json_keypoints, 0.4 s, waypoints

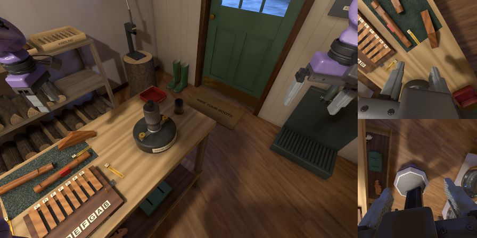R 482 -299 1208, 0 0 -100, -22 -97 0, 94. L 501 477 1129, 0 0 -100, 99 12 0, 46. Base. Camera 130 8 1489, 68 7 -73, 10 -100 0
{"right": {"points": [482.2, -299.0, 1327.8, 494.5, -243.1, 1208.0, 469.2, -354.2, 1207.7]}, "left": {"points": [500.8, 477.0, 1248.7, 534.0, 481.3, 1128.7, 468.0, 473.2, 1128.6]}, "base": [0.0, 0.0, 0.000]}

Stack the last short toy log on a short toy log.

{"right": {"points": [481.8, -299.0, 1327.9, 494.3, -243.1, 1208.1, 469.0, -354.3, 1207.8]}, "left": {"points": [500.8, 476.9, 1248.7, 534.0, 481.2, 1128.8, 468.0, 473.1, 1128.7]}, "base": [0.0, 0.0, 0.224]}
